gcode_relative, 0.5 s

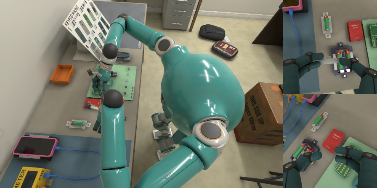R 479 -138 78, 43 37 -82, 39 -90 -20, 29, tips 0 -27 129, 12 19 131, -12 19 131. L 469 28 93, 33 -16 -93, -43 -90 0, 39, tips 0 31 130, 12 -21 130, -12 -29 132. Base. Camera 362 322 725, -14 -53 -84, -98 21 3

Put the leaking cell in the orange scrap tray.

T1 G91 G1 X-35.5 Y49.3 Z1.6 A-3.0 B8.8 C-17.8 S16.7
T1 M100 (thumb) 0.0 8.1 -3.4
T1 M100 (index) 0.0 -5.3 -2.7
T1 M100 (middle) 0.0 -4.8 -2.7
T2 G91 G1 X44.1 Y77.8 Z10.8 A-6.9 B-14.6 C1.6 S23.9
